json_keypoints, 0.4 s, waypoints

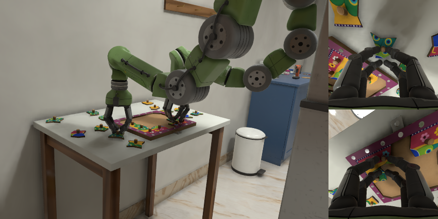R 456 -74 35, 0 0 -100, 40 92 0, 16, tips 18 -15 147, 18 17 148, -18 11 146, -18 -11 146. L 521 180 25, 0 0 -100, 75 66 -1, 10, tips 18 13 147, 18 -14 147, -18 -9 147, -18 8 147. Base. Camera -220 803 363, 62 -74 -26, -75 -66 7
{"right": {"points": [456.4, -73.7, 154.6, 449.1, -90.6, 34.6, 463.5, -57.3, 34.6], "thumb": [18.4, -15.2, 147.1], "index": [18.4, 17.0, 147.5], "middle": [-18.4, 10.7, 146.1], "ring": [-18.4, -10.7, 146.0]}, "left": {"points": [521.3, 180.4, 144.7, 532.2, 189.8, 24.6, 509.4, 170.0, 24.8], "thumb": [18.4, 12.6, 147.3], "index": [18.4, -13.6, 147.3], "middle": [-18.4, -8.5, 146.7], "ring": [-18.4, 8.4, 146.8]}, "base": [0.0, 0.0, 0.000]}

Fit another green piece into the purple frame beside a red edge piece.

{"right": {"points": [475.9, -90.6, 182.1, 466.3, -108.7, 62.1, 485.4, -72.9, 62.1], "thumb": [18.4, -18.2, 146.5], "index": [18.4, 19.1, 146.8], "middle": [-18.4, 18.1, 147.0], "ring": [-18.4, -18.1, 147.0]}, "left": {"points": [519.8, 161.6, 179.2, 526.3, 167.6, 59.1, 511.2, 154.4, 59.3], "thumb": [18.4, 3.5, 143.7], "index": [18.4, -1.9, 142.6], "middle": [-18.4, 1.0, 142.5], "ring": [-18.4, -1.6, 142.7]}, "base": [0.5, 0.0, 0.000]}
